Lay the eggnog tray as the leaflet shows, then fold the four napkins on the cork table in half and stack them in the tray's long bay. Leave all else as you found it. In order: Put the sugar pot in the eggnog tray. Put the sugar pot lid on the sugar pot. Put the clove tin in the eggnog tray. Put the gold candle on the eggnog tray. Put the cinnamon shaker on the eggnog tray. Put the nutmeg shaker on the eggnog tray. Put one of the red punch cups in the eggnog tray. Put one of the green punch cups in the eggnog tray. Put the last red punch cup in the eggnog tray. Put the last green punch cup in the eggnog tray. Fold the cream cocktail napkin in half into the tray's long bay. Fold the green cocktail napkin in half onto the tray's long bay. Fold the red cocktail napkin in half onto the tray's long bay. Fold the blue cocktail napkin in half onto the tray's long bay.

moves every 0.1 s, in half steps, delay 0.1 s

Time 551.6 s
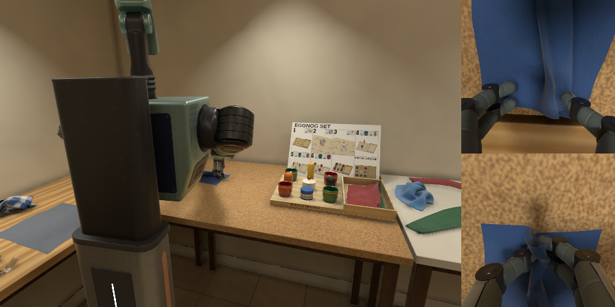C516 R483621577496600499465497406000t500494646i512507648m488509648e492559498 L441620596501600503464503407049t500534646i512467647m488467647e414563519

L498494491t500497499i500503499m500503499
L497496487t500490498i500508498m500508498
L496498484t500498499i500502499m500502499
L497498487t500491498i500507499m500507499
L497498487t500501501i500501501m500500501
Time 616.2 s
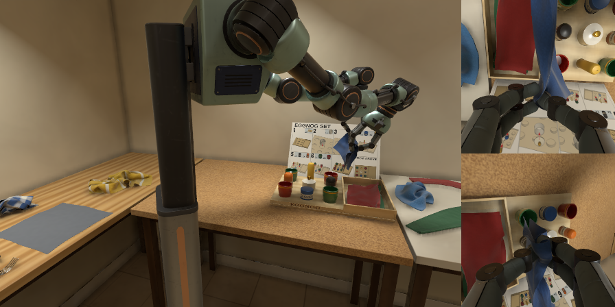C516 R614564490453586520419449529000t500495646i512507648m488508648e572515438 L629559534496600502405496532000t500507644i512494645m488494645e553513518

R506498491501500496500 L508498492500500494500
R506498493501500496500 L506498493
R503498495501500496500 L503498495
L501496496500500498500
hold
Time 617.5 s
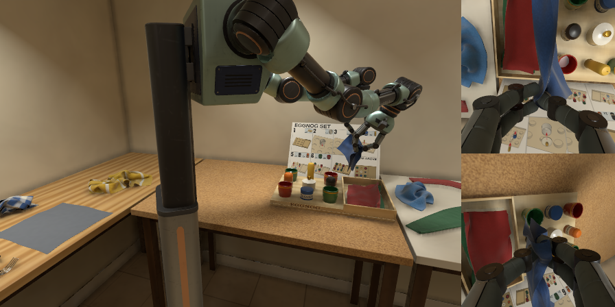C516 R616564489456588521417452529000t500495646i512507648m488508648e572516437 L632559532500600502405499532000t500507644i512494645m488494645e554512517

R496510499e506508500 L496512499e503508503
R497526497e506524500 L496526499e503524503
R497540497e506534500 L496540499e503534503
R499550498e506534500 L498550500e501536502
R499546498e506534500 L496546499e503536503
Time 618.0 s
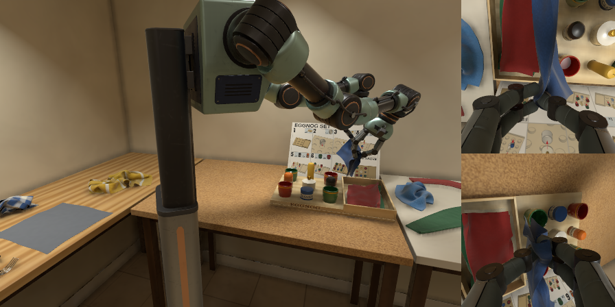C516 R616571489456587521417452529000t500495646i512507648m488508648e572521437 L632567532500600502405499532000t500507644i512494645m488494645e554518517

R497538497e506534500 L497538497e504536501
R497538497e504534499 L497538497e504534501
R496538499e504534499 L497538497e503534503
R496538499e506534500 L496536499e503534503
R496534499e506534501 L498534500e503532503
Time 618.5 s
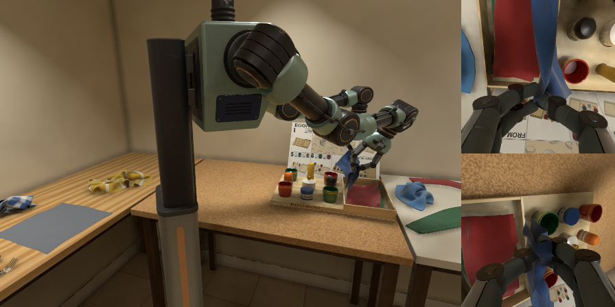C516 R616583489456588521417452529000t500495646i512507648m488508648e572532437 L632579532500600502405499532000t500507644i512494645m488494645e553529517

R497536497e504534499 L498536500e503532503
R497532497e506534500 L496532499e503532503
R499520498e506530501 L496520499e506528501
hold
hold
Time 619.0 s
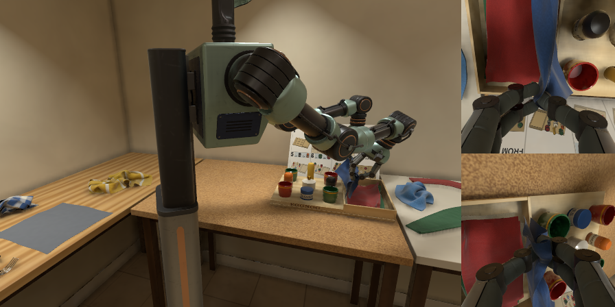C516 R616591489456588521417452529000t500495646i512507648m488508648e572542437 L632587532500600502405499532000t500507644i512494645m488494645e554539517

hold
hold
hold
hold
R499504498 L500504498500500498500
R501508496499500498500 L505508497
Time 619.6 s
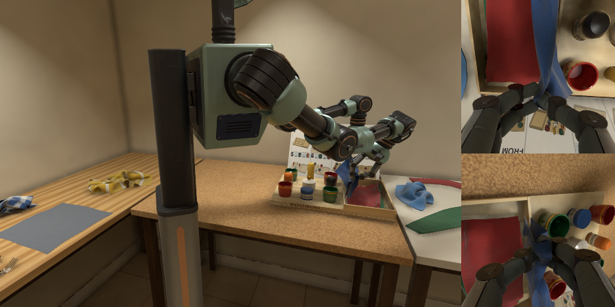C516 R616591489456588521417452529000t500495646i512507648m488508648e572543437 L632587532500600502405499532000t500507644i512494645m488494645e554540517

R503510495499500496500 L507512496499500496500
R505510495 L510512494500500494500
R506514493501502496500 L510514494500500492500
R508514494500502494500 L510514492500500492500
R508516494500500494500 L510516492500500492500
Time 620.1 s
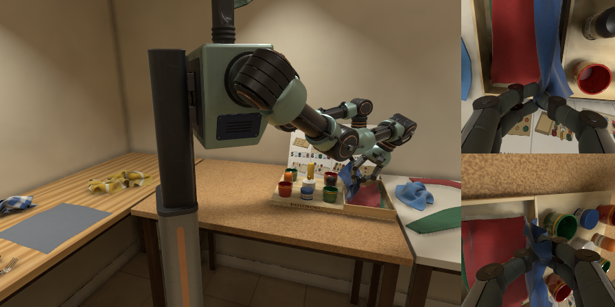C516 R618594488459589521416454530000t500495646i512507648m488508648e573543436 L635590532504600502405503532000t500507644i512494645m488494645e554540517

R508514494500500494500 L512516495502500492500
R508514492500500494500 L512516495502500492500
R508512494500502494500 L512516495500500492500
R510512494500502494500 L510516494500502492500
R510512494502500492500 L510516494500502492500
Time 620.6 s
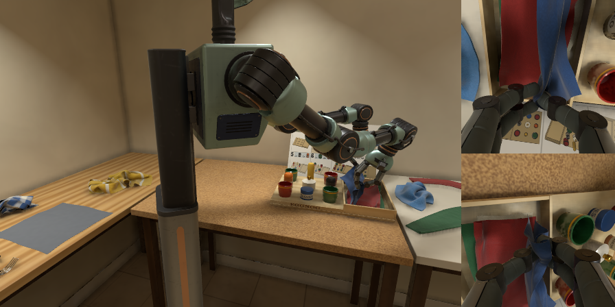C516 R621599487464591520414459530000t500495646i512507648m488508648e573544435 L639595530511599502406510532000t500507644i512494645m488494645e553541516

R510512494502500492500 L512514493500500492500
R508512494500500494500 L512514495500500492500
R510512494500500494500 L510514494500500492500
R510512494500502494500 L510516494500500492500
R510512494500502492500 L512516493500500492500
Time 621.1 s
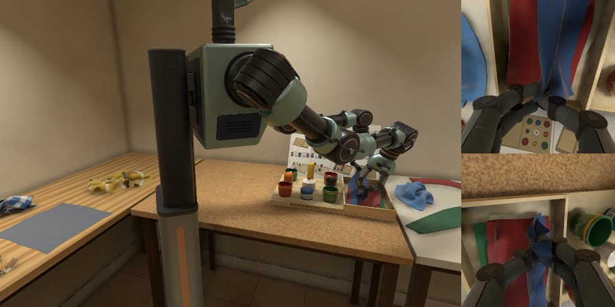C516 R625603485469593521412464530000t500495646i512507648m488508648e573545434 L643600529518598502407517533000t500507644i512494645m488494645e553542515

R508512494500500492500 L510516494500500492500
R508514494500500494500 L510516494500500492500
R508514494500500494500 L508516494500500492500
R508512494500500494500 L508514494500500492500
R506510493500502494500 L508514494500500494500
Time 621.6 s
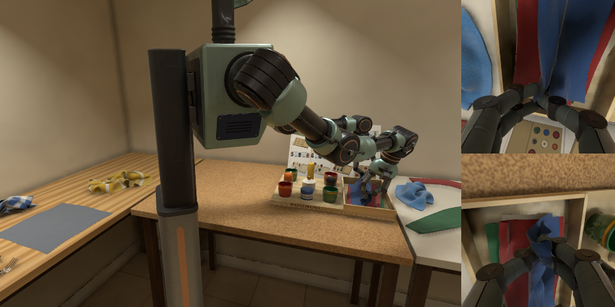C516 R628607484475595520410470531000t500495646i512507648m488508648e573545434 L647605527525597502408523533000t500507644i512494645m488494645e553542515

R503508495 L505512495500500494500
R503508497501500496500 L505510497501500494500
R503504497 L503508497501500496500
R501504496500500498500 L501504496
R499500498 L499500498500500498500
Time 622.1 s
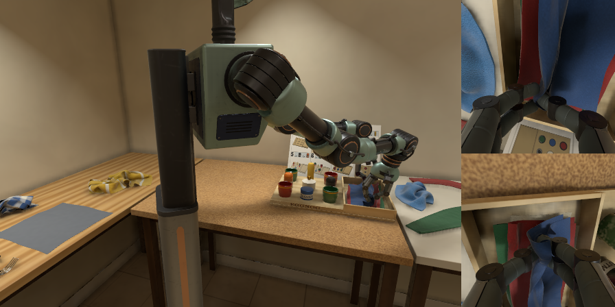C516 R630610484479596521409473532000t500495646i512507648m488508648e572546433 L649609526530595502410528533000t500507644i512494645m488494645e553541515

hold
hold
hold
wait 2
R499498498500500498500t500508495i500493496m500492496 Lt500498499i500502499m500502499
R501496496t500496498i500503498m500502498 L498498500t500506501i500493501m500494501
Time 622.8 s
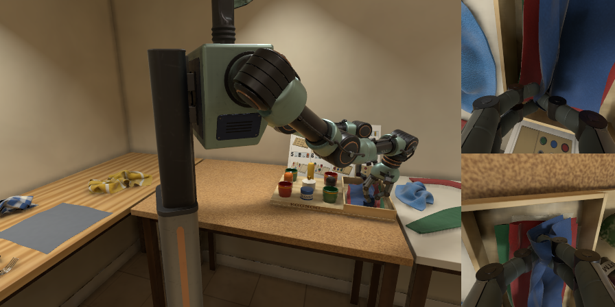C516 R630610483479596521409473532000t500495646i512507648m488508648e572546433 L650610526531595503410528533000t500507644i512494645m488494645e553541514

R501496496499500496500t500483499i500514499m500513499 L498498500499500498500t500516501i500484501m500485501
R503496497t500481500i500518500m500517499 L498496500t500518501i500482501m500482501
R503498497500500498500t500482500i500516500 L497498497500500498500t500514501i500486501
R503496497501500496500t500490500i500509500 L499496498
R503496497t500496500 L499496498500500498500
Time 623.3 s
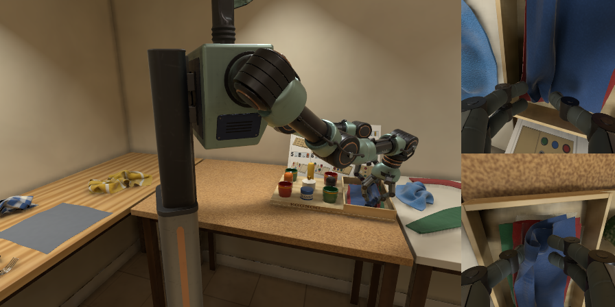C516 R632610483482596520408476532027t500478645i512521647m488522646e572547433 L650610526532595502410530532028t500524645i512478646m488478646e553542515

R501496496501500496500
R503498497 L498498500
R501498496499502498500 L499498498500500498500
R503496497499502496500
R501498496 L499498498
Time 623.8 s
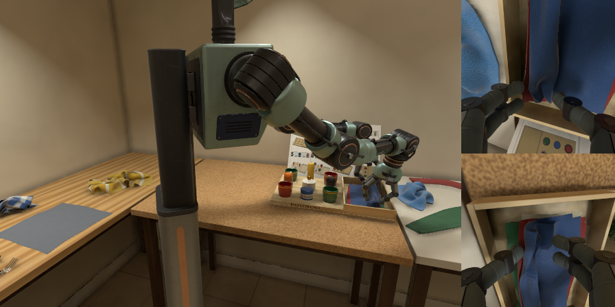C516 R633610482485597521408478532034t500474645i512525646m488525646e572547433 L651610526533594503411531532034t500526645i512475647m488475646e553541514

R503498495501500496500 L500496498500500498500
R505496495499500496500 L500496498499500496500
R505496495499500496500
R505496497501500496500 L499498498500500498500
R505498495501500494500 L500496498500500498500
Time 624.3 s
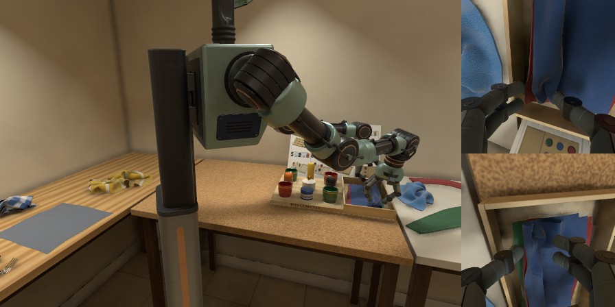C516 R635610482488597520407482533034t500474645i512525646m488525646e571548432 L652610526535594502411533532034t500526645i512475647m488475646e553542514

R507496496500500494500 L501496496
R507496496499500496500 L499496498500500498500
R505496495501500496500 L499496498501500496500
hold
R499498498
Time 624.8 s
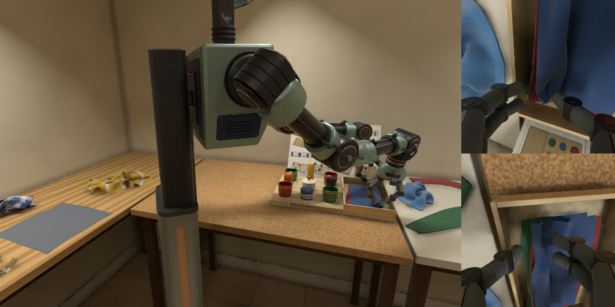C516 R638610481492598521407486533034t500474645i512525646m488525646e571549432 L653610525537593503412534532034t500526645i512475647m488475646e553542514

hold
L496498499
hold
hold
hold
